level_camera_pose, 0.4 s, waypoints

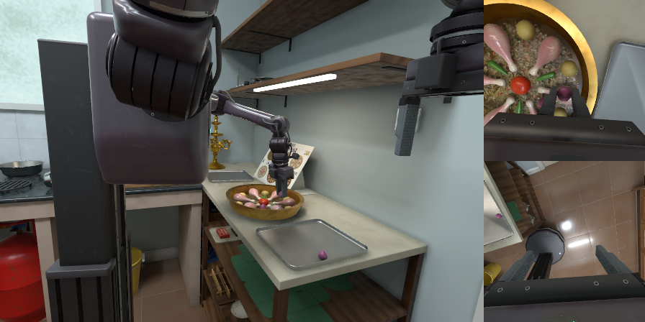R 255 36 298, 0 100 0, 16 0 -99, 110. L 181 310 957, 13 99 7, 47 0 -88, 25. Base. Camera 410, 1 19 98, 100 -5 0
R564509324500600500516500401110 L545578489513599507547500412025 B500500500

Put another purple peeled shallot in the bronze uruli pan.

L521580516511599510564500423024
